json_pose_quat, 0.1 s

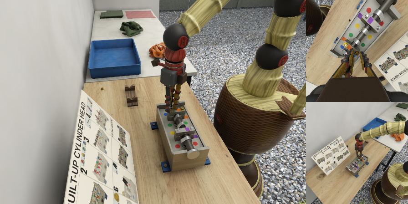R 539 142 163, 0 0 -100, 74 67 0, 20. Base. Camera 722 709 659, -15 -76 -63, -98 18 1
{"arm": {"position": [0.539, 0.142, 0.163], "rotation": [0.002, -0.407, -0.913, 0.000], "gripper": 0.020}, "base": [0.000, 0.000, 0.000]}

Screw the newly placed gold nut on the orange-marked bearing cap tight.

{"arm": {"rotation": [0.002, -0.261, -0.965, -0.001], "gripper": 0.000}}
